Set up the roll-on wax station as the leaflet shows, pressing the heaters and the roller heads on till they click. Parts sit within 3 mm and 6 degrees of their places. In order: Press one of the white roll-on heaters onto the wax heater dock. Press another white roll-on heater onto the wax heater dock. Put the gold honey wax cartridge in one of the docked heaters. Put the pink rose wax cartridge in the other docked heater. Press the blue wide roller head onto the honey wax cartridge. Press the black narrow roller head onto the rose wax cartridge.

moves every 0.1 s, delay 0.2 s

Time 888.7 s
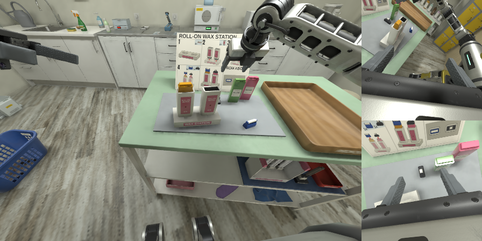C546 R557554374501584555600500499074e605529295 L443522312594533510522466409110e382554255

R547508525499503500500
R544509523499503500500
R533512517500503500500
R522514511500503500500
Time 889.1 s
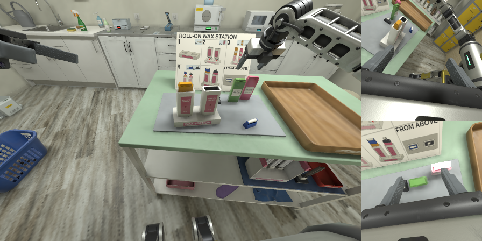C546 R578557386503584553600500494077e607530294 L443522312594533510522466409110e382554255

R510509506
R502503502
hold
hold
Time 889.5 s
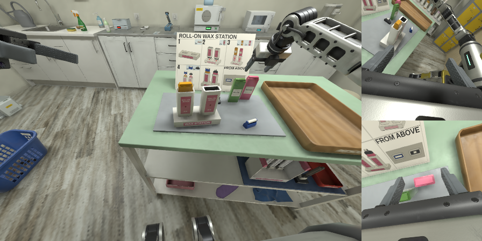C546 R589562391505585553600500491077e606531294 L443522312594533510522466409110e382554255

R500508500
R500515499500499500500
R500520499
R501520500
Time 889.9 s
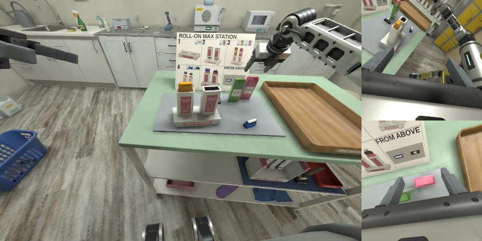C546 R589563391505585553600500491077e606532294 L443522312594533510522466409110e383554255

R501518500
R500513500500500500487
R500508500
R500503500
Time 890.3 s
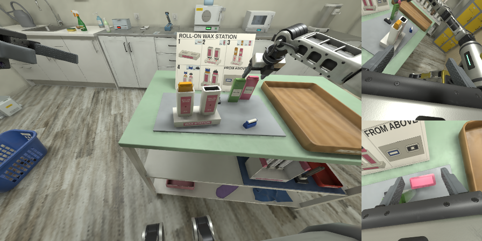C546 R589571391504585553600500492077e607535293 L443522312594533510522466409110e383554255

hold
R499500500500500500477
hold
hold
